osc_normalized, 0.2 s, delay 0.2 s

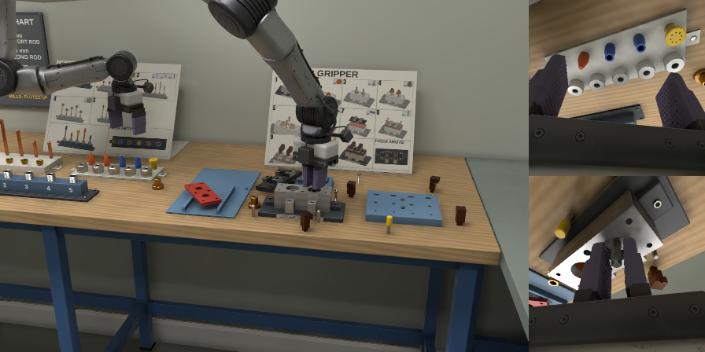R 293 -600 77, 0 0 -100, -1 -100 0, 16. L 200 -11 125, 0 0 -100, 0 -100 0, 94. Base. Camera -745 -1335 573, 71 61 -36, 65 -76 0

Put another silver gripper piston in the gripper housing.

[0.000, -0.001, 0.074, 0.000, 0.000, 0.000, 0.58, 0.000, 0.000, 0.000, 0.000, 0.000, 0.000, -1.00, 0.000, 0.000, 0.000]
